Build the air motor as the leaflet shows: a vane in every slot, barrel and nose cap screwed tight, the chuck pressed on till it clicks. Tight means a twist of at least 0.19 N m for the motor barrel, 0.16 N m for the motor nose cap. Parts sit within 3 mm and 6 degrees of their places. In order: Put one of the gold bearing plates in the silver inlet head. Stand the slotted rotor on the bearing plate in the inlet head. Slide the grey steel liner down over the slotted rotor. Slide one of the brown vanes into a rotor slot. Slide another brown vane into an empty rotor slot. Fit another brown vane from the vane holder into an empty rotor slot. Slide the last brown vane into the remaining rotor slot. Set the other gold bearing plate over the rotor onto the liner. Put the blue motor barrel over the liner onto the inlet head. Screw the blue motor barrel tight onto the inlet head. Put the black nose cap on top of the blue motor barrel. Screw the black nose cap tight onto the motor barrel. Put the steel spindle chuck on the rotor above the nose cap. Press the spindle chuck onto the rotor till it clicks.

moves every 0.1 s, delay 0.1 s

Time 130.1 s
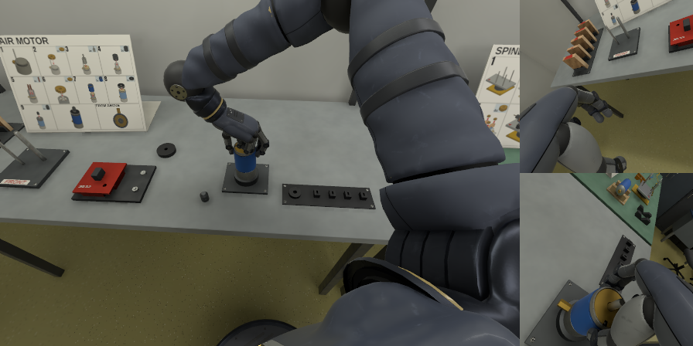C550 R490601356500600501600500498051t515513624i523578625m506579625r490542556l478542551e530515337 L358575258501600500552500414056t515489624i524418626m507418625r490459566l479461559e381546160 E469550

R501500500500498500500t502516498i499493499m500493498r500501500
R501500500500497500500t500505500i500498500m500498500
R501500500500496500500t500499500i500501500m500501500r500499500
R501500500500494500500t499498500i500502500m500503500r500499500
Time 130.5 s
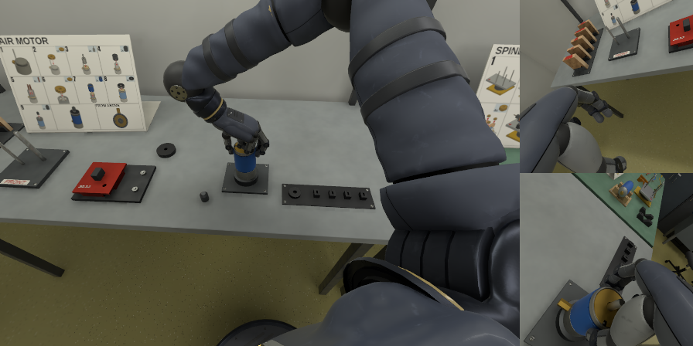C550 R491601356500600501600500502053t516511625i524579626m506579625r490542556l478542551e531514337 L358575258501600500552500414056t515489624i524418626m507418625r490459566l479461559e381547160 E469550

R500500501500483500500t499497500i500504500m500504500
R500500500500470500500t499497500i500505500m500505500e511497501
R500500499499457500500t499495500i500506500m500505500r500499502l501498503e525505507
R500500500499447500500t499497500r500499506l501498505e537512510
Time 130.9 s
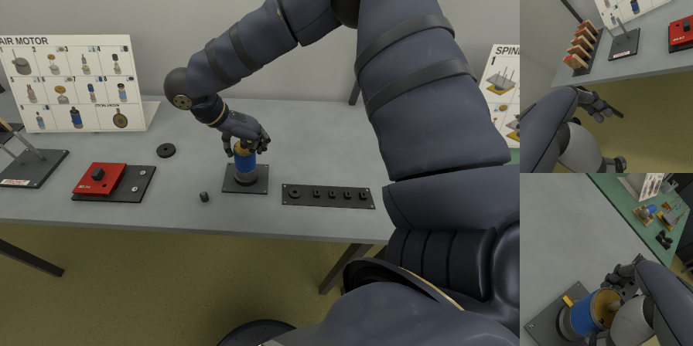C550 R491602356500600500591500542062t516507625i523584626m506585625r490541557l478541552e536515338 L358576258501600500552500414056t515489624i524418626m507418625r490459566l479461559e381546160 E469550

R500501501500443501500t499499500r500499505l500499504e546517510
R500500500501442501500i500501500l500499502e551516506
R499500500501442501500t500501500r500500502l500500502e557520503
R499499499500442501500r500500502
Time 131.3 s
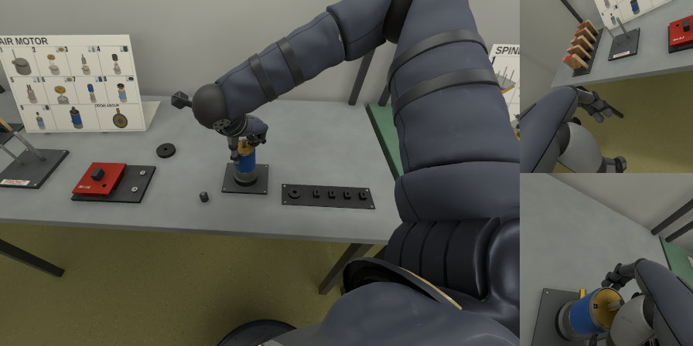C550 R490602357500600500527500596065t515506625i523586626m506587625r490540562l478539556e557522341 L358575258501600500552500414056t515489624i524418626m507418625r490459566l479461559e381546160 E469550

R500500499500442500500r500500502e564527493
R500500499500443500500r500500502l500500502
R501501500500448501500r500500502
R500500500500453501500r500500502e537511485
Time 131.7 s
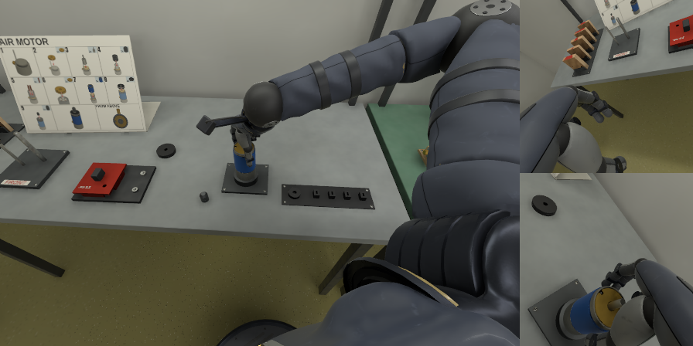C550 R490602356501600500447501585065t515507625i523586626m506587625r490540564l478539558e581532336 L358575258501600500552500414056t515489624i524418626m507418625r490459566l479461559e381546159 E469550

R500500500500458501500l501500501
R500500501499462501500r500500501
R500500501499465501500
R500499501499466501500e505510499
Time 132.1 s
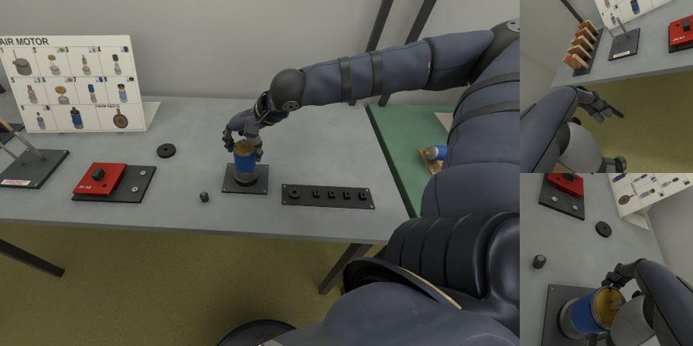C550 R490602356501600500409501542065t515507625i523586626m506587625r490540566l479539559e589534333 L358576258501600500552500414056t515489624i524418626m507418625r490459566l479461559e381546160 E469550

R500499501499466501500e501520503
R500500501500465501500
R500501500500464501500
R500500500500460500500
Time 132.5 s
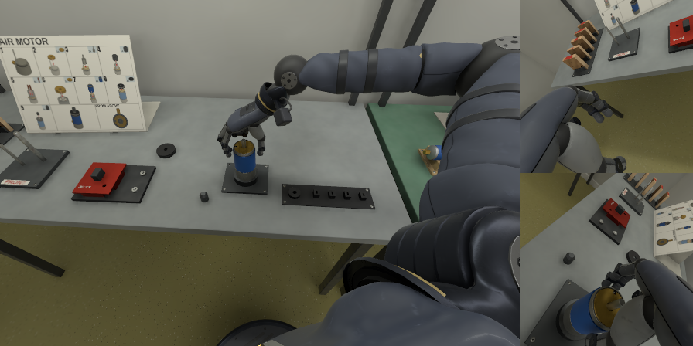C550 R490602356500600500400500491065t515507625i523586626m506587625r490540566l479539559e587541335 L358575258501600500552500414056t515489624i524418626m507418625r490459566l479461559e381546160 E469550

R501500500500454500500
R500500500500449500500
R500501500500445500500
R500501500500442500500e450501517
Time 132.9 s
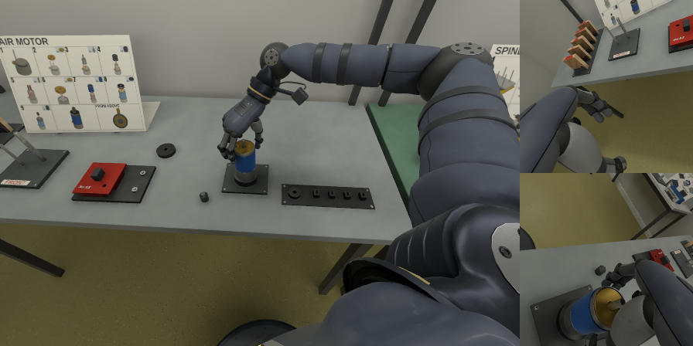C550 R490602356500600500432500427065t515507625i523586626m506587625r490540566l479539559e574545342 L358575258501600500552500414056t515489624i524418626m507418625r490459566l479461559e381546160 E469550

R500500500500441500500
R500499500501445499500
R501500500501454499500e461499506
R501500500500467499500
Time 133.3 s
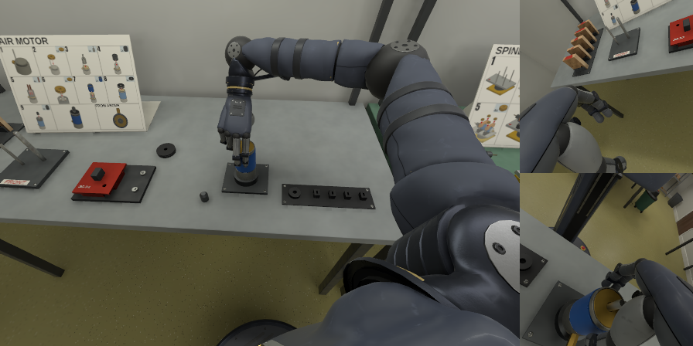C550 R491602356499600500504500400065t515507625i523586626m506587625r490540566l479539559e555545346 L358575258501600500552500414056t515489624i524418626m507418625r490459566l479461559e381546160 E469550

R501500501500483499500
hold
hold
hold
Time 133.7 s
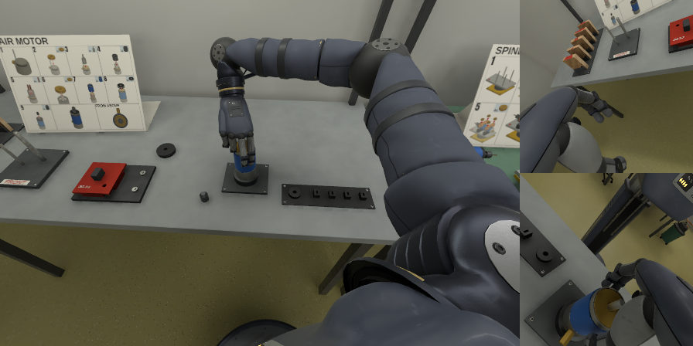C550 R491602356500600499519500402065t515507625i523586626m506587625r490540566l479539559e551545346 L358575258501600500552500414056t515489624i524418626m507418625r490459566l479461559e381546160 E469550

Rt500506500i500494500m500493500
Rt500511500i500489500m500489500
Rt500501500i500498500m500497500
Rt500506499i500499499m500498499r500500499
Rt501515498i500496499m500495498r500500497l500500498
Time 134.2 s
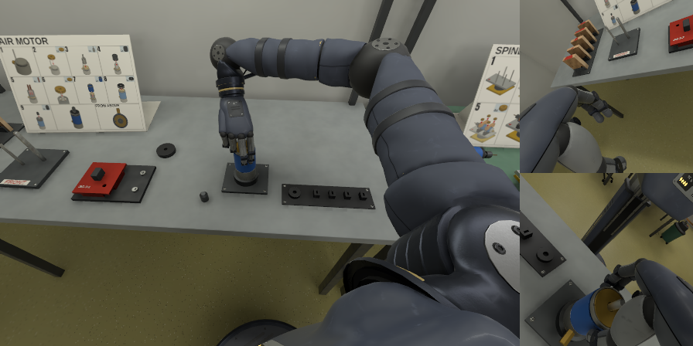C550 R491602356500600500519500402055t515511625i524581625m506581625r490540566l479539559e551545346 L358575258501600500552500414056t515489624i524418626m507418625r490459566l479461559e381546160 E469550

Rt501522497i499491499m500491498
R500500499500505500500r500500497l501500497
R500500499501519500500t502522497i499489499m500488498r500500497
R500500499501534500500t502522496i499489499l501501498e526497497
